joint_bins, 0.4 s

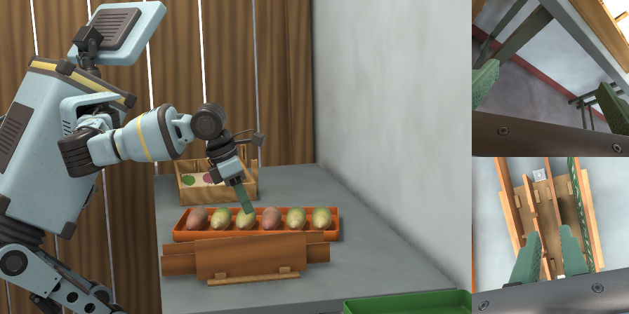R joints 125 122 -78 83 -87 84 -16, 206 -791 148, 33 -14 -93, -40 -92 -1, 22. L joints -39 0 34 143 -68 56 -59, 200 265 -6, 77 -58 -27, -36 -74 56, 110. Torso joints 340. Base. Camera -556 -2098 585, 48 85 -21, 86 -50 -5

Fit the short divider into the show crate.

128 128 128 128 128 128 128 51 128 128 128 128 128 128 129 255 128 136 144 130
